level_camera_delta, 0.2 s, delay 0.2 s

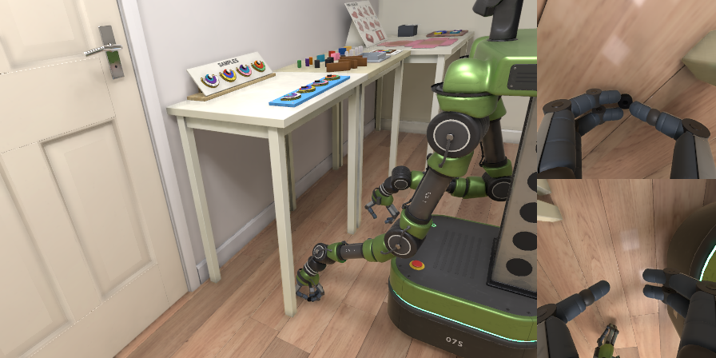R 416 880 1314, 0 100 0, 78 0 -63, 40, tips 0 -29 129, 12 28 130, -12 28 131. L 69 1085 1088, 0 100 0, -100 0 -2, 8, tips 0 12 127, 12 -15 132, -12 -10 130. Base. Camera 1087, -4 44 90, 100 9 0

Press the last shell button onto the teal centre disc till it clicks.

R500500500500500500499t500500500i500500500m500500500 L500501500500500500522t500513503i500493499m500489500 B500500500
